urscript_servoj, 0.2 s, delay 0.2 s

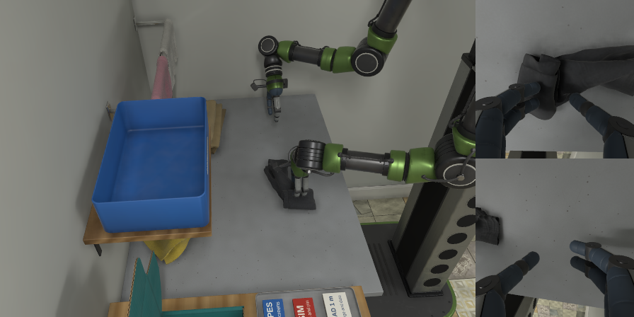R joints 29 6 83 44 -115 66, 438 -316 97, -2 17 -98, 9 -98 -17, 39, tips 0 -29 145, 12 28 146, -12 28 146. L joints -20 -6 91 44 -67 105, 404 10 59, 1 -11 -99, 11 -99 11, 38, tips 0 28 146, 12 -27 147, -12 -27 147. Torso joints 717. Base. Camera 599 876 1001, -1 -73 -68, -100 4 -3
servoj([0.5058, 0.1049, 1.4463, 0.7722, -1.9992, 1.1457]) # right
rq_move(175) # right
set_thumb([0.000, -0.029, 0.145]) # right
set_index([0.012, 0.028, 0.146]) # right
set_middle([-0.012, 0.028, 0.146]) # right
servoj([-0.3561, -0.1111, 1.5926, 0.7727, -1.1771, 1.8367]) # left
rq_move(178) # left
set_thumb([0.000, 0.028, 0.146]) # left
set_index([0.012, -0.027, 0.147]) # left
set_middle([-0.012, -0.027, 0.147]) # left
set_torso([0.717])
set_base([0.000, 0.000, 0.0000])

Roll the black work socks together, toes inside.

servoj([-0.2432, -0.1556, 1.6496, 0.8274, -1.2595, 1.7513]) # left
rq_move(177) # left
set_thumb([0.000, 0.029, 0.146]) # left
set_index([0.012, -0.027, 0.146]) # left
set_base([0.000, 0.000, 0.0001])
